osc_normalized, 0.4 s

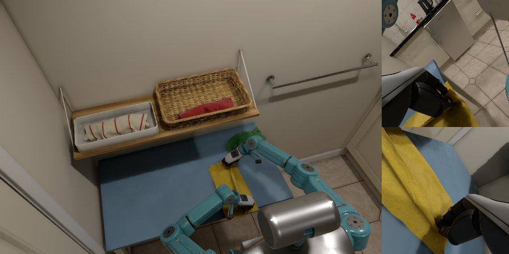R 643 -28 18, 21 0 -98, 0 100 0, 0, tips 14 47 121, 22 53 124, 4 53 124. L 380 -5 27, 0 0 -100, 1 100 0, 0, tips 18 -48 121, 20 -58 125, 4 -49 121. Base. Camera -85 346 1386, 60 -14 -79, -27 -96 -3

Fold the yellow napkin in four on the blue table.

[0.011, 0.074, 0.116, 0.031, -0.083, 0.006, 1.00, 0.000, 0.000, 0.000, -0.002, -0.008, -0.002, 0.000, 0.000, 0.000, -0.011, 0.012, 0.115, 0.000, -0.014, 0.021, 1.00, 0.000, 0.000, 0.000, 0.000, 0.000, 0.000, 0.000, 0.006, 0.004, 0.000, 0.000, 0.000]
